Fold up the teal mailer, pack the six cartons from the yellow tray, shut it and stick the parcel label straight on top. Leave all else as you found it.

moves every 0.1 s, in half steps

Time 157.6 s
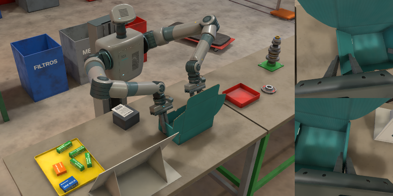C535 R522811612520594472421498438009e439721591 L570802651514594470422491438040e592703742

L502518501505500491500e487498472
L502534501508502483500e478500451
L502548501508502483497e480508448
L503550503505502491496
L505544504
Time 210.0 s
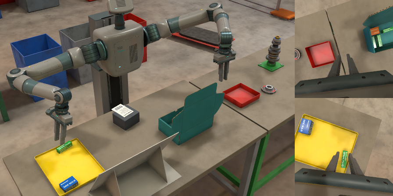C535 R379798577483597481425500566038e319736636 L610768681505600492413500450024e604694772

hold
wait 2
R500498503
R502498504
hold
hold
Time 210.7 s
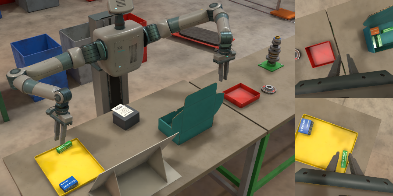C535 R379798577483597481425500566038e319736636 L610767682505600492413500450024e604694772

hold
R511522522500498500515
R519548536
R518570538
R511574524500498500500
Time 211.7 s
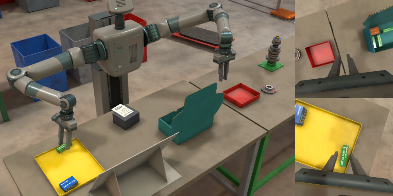C535 R382811583483597480424500565033e320735636 L610767682505600492413500450024e604694772

R499498502500500500460
R499498502500500500477
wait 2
R500464503
R502426501
R510380503498498499500
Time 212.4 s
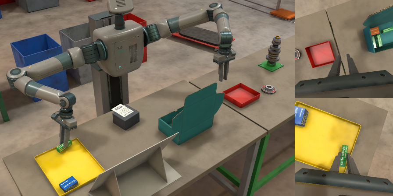C535 R382807583483597481424500565023e319735636 L610767682505600492413500450024e604694772

R527360509500494500500
R568374521500482500500
R613404535502466501500
R651444545500454503500
R670472550502450501500e600426396
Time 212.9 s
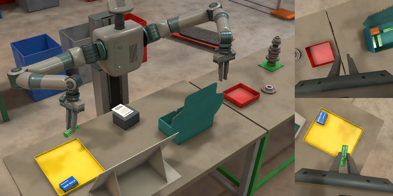C535 R398784587486596478415500553023e327729627 L610767682505600492413501450024e604694772

R681488553500448500500
R679492555501448498500
R681494556501448498500
R681496556501448498500e661432409
R682496558501448498500e674436419
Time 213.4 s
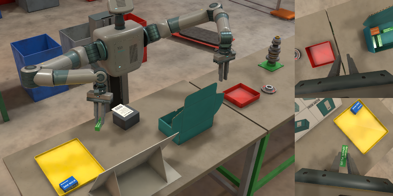C535 R435782598494596474402499518023e355713605 L610767682505600492413501450024e604694772

R682496558501448498500e676444432
R682496558503448497500e679452447
R681496556503448497500e681460461
R681496556501448498500
R681496556500448497500
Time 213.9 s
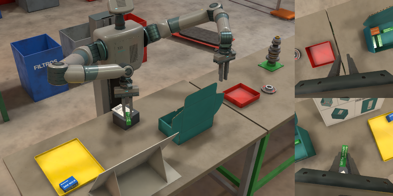C535 R473782609504597474402499481023e393702595 L610767682505600492413500450024e604694772

R682496558500448497500
R682496558500448497500e668494505
R682494558501448498500e662494516
R680496558501450498500e659500526
R678494557500464497500e659504536
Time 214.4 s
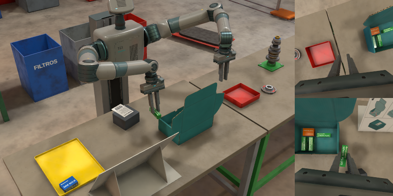C535 R510781621512597478415499447023e429700596 L610768682505600492413500450024e604694773

R676498555500478497500e661512546
R669520552e658522553
R654550548500496497500
R612592534
R566624520
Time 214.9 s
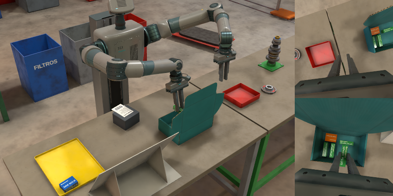C535 R544787632514597480421499439023e460705607 L610768682505600492413500450024e604694773

R528630507
R509616502
R500586500
R499558502
R497530500
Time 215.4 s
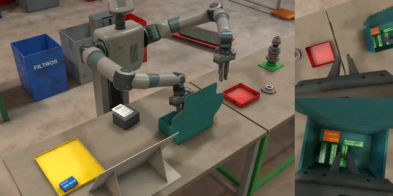C535 R548810632515597479421500439023e466720608 L610768682505600492413500450024e604694773

R497512500
hold
hold
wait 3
R496498499
hold
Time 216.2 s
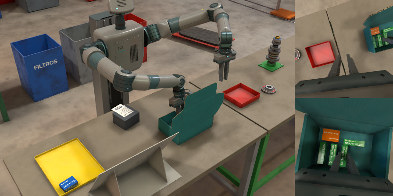C535 R548812632516597479421500439023e466721608 L610768682505600492413500450024e604694773

hold
R497498500500500500510
R497498500500500500509
hold
hold
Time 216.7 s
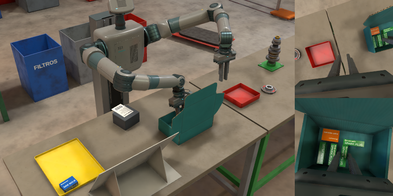C535 R547812632515597479421500439032e466721607 L610768682505600492413500450024e604694773

R497476500
R497438500
R492390494
R479352485
R447358460e430412479
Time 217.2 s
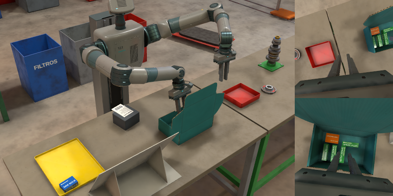C535 R546794631516597479421500439032e463712607 L610768682505600492413500450024e604694773

R407394430
R372442401500508500500
R351478385500522500500
R342496380500536500540
R342502380502548501540e350504463
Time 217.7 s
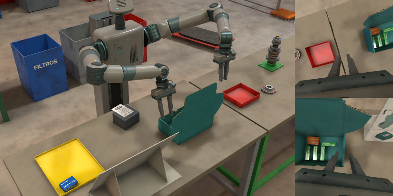C535 R519784609514596477414501450061e435704597 L610767682505600492413500450024e604694772

R341504382502554501531e354504474
R342504380500556503500e359506484
R340504380499556502500e361514490
R341504379499556502500e366520497
R341504382499556502500e371520504
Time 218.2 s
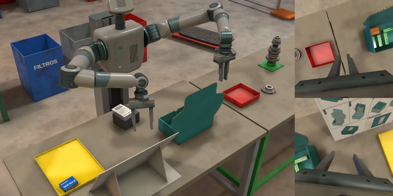C535 R487785584504597474401501487076e403706593 L610767682505600492413500450024e604694773

R341504382499556502500e379522510
R343504383499556502500e388522515
R341502382499558502500e398522518
R341504382499558502500e408518521
R343502383500556500500
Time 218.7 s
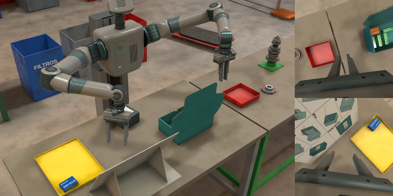C535 R454786558493597475404500529076e379710596 L610768682505600492413500450024e604694773

R343504383499556502500
R341504384499556502500
R343504386499556502500
R344502384499556502500e475514508
R346502385499548502500e490510502
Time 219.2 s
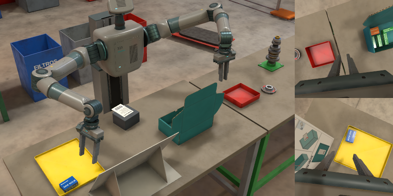C535 R421787534484597481423500564076e366715599 L610767682505600492413500450024e604694773

R350502386497532500500e496510499
R376518405497516500500e500518497
R417542438496506502500e505524494
R458552469e509524492
R486536489e511512493
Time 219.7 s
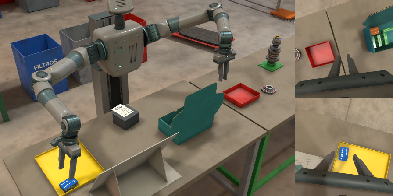C535 R401794518481597483431500572076e365718599 L610767682505600492413501450024e604694773

R500514497e508504496
Re509502495
hold
hold
R500520503
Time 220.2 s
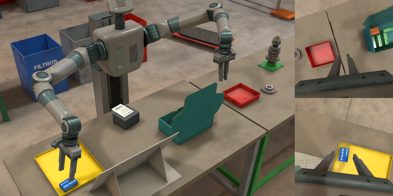C535 R401796518481597482431500572076e365719599 L610767682505600492413500450024e604694773

R500542503500498500500
R499562504
R500566503
R500562503
R500552503
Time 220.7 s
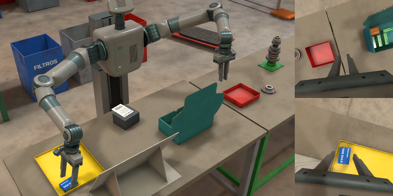C535 R401808518481597482430500572076e366723598 L610767682505600492413500450024e604694773

R499534504
R497516503500500500460
R499502502498500499460
R499498502498500499460
R500496503500500500490
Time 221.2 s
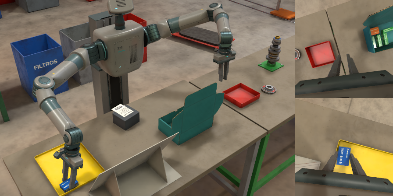C535 R401812518481597482430500572048e366725598 L610767682505600492413500450024e604694773

R500496503500500500490
R502498501500500500490
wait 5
R500496503
R502496504
hold
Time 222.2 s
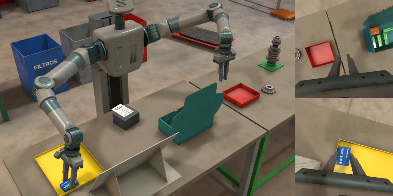C535 R401812518481597482430500572048e366725598 L610767682505600492413500450024e604694773

hold
hold
R500462503
R500424503
R507380508500498500500
R521360519500494500500e494448508
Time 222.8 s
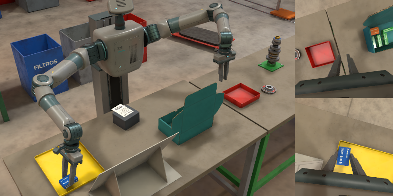C535 R401802518482597482430500572048e365722599 L610767681505600492413500450024e604694773

R556374545500480500500e494450508
R593402573502464501500e497456507
R622444594502452501500e503472503
R638472606502446501500e513480497
R646490613502446501500
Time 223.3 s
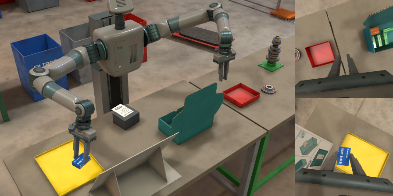C535 R420783532486596477415500552048e363714601 L610767682505600492413500450024e604694772

R649494615503446500500
R649496615503446500500
R649496615501446498500e560482479
R650498616501444498500e572476478
R651496615501444498500
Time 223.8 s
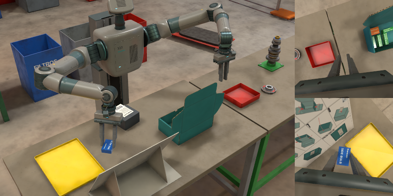C535 R451782555496596473401500516048e372710598 L610768682505600492413500450024e604694772

R650496616503444500500
R650496616503446500500
R650496616503446500500e612482480
R647496617501446498500e621480484
R647496617501444498500e624480490
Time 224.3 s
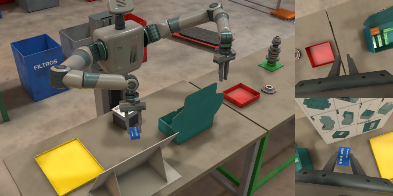C535 R482782579505597474403499476048e394705594 L610768682505600492413500450024e604694772

R647496617501444498500e630486495
R646496615501446498500e635490501
R646494615501448498500e642492509
R643494616501462498500e645492517
R641498614501478498500e655494528
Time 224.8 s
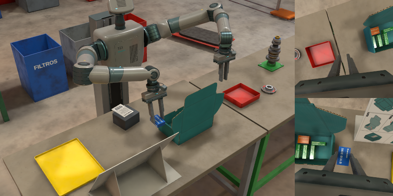C535 R513781603514597479418499442048e422702595 L610768682505600492413500450024e604694773

R635520609e657508535
R623550599e648526537
R589592572500498497500
R551624542
R517628517
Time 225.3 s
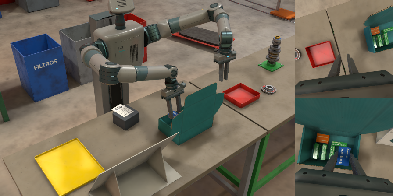C535 R536793622515597479421499439048e450708601 L610768682505600492413500450024e604694773

R502614504
R496582499
R497556500
R497530500
hold
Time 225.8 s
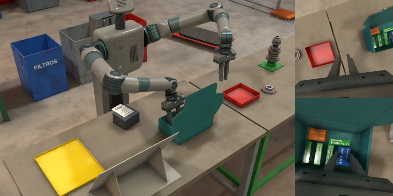C535 R537811622516597480421500439048e453720601 L610768682505600492413500450024e604694773

hold
hold
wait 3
R496496499
hold
hold
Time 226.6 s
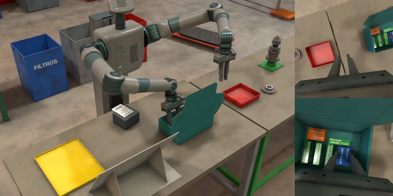C535 R536811622516597480421500439048e453720600 L610768682505600492413500450024e604694773

hold
hold
R497498500500500500510
R497498500500500500509
hold
hold
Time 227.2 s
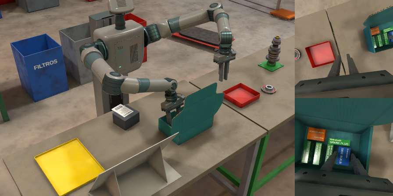C535 R536811622516597480421500439057e453720600 L610768682505600492413500450024e604694773

R497476500500502500500 L495488491500504500500
R497434500500504500500 L491472472500512500500
R494384498506520499500e486428504 L488454452500526500521
R485348493511548499500 L483442438500540500500
R471332479518572497488 L481436428500556500500
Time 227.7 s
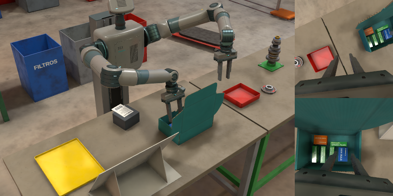C535 R535793621513597481412503452057e451710601 L609761674503600491406500465045e603691767

R449334461523586498500 L480432422500570500500e483478419
R431344442523590498500 L480428420501580498500e480478414
R420356425523590498500 L479426418501584498500e476480409
R427360412523590498500 L479426418500586500500e474486405
R446362402523590498500 L480428420500586500500e470490404
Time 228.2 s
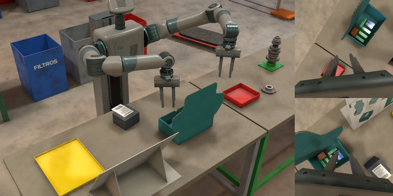C535 R522761607506599491402508516045e435695600 L605746657498600492402500522045e599687749

R478362397523590498500 L480430422500584500500e465490400
R509366394523588498500 L482434426498580499500e461490399
R529376397520584498500 L483438432498576499500
R536390408517576498500 L485442439498568499500
R533408424514564499500 L486450447500560500500
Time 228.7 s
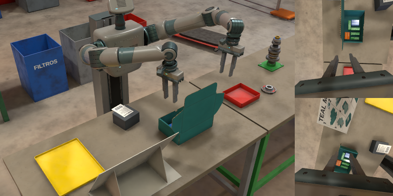C535 R525735586506600504429501571045e439686604 L602733642493600494429500570045e591684730

R522440451508540499500 L491466467500540500500
hold
L497492497
hold
R499498502
